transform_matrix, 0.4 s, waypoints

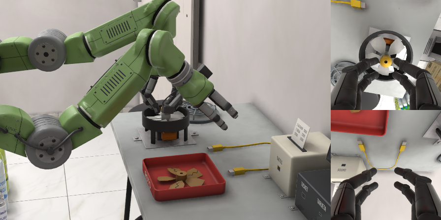R 685 -151 121, 68 6 -73, -8 100 0, 37, tips 18 -27 147, 18 27 147, -18 27 147, -18 -26 146. L 593 46 85, 1 0 -100, -99 -14 -1, 31, tips 19 24 146, 18 -23 146, -18 -24 147, -18 23 147. Base. Camera 211 -1291 609, 26 90 -36, 96 -28 0
right matrix: -0.724 -0.079 0.685 0.685 -0.056 0.997 0.056 -0.151 -0.687 0.002 -0.727 0.121; gripper: 0.037; thumb: 0.018 -0.027 0.147; index: 0.018 0.027 0.147; middle: -0.018 0.027 0.147; ring: -0.018 -0.026 0.146
left matrix: 0.142 -0.990 0.006 0.593 -0.990 -0.142 -0.004 0.046 0.005 -0.005 -1.000 0.085; gripper: 0.031; thumb: 0.019 0.024 0.146; index: 0.018 -0.023 0.146; middle: -0.018 -0.024 0.147; ring: -0.018 0.023 0.147
base: 0.000 0.000 0.000

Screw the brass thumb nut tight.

right matrix: -0.725 -0.079 0.684 0.685 -0.056 0.997 0.055 -0.151 -0.686 0.002 -0.727 0.119; middle: -0.018 0.026 0.147
left matrix: 0.193 -0.981 0.004 0.592 -0.981 -0.193 -0.003 0.046 0.004 -0.003 -1.000 0.085; thumb: 0.019 0.024 0.147; middle: -0.018 -0.023 0.147
base: -0.001 0.000 0.000
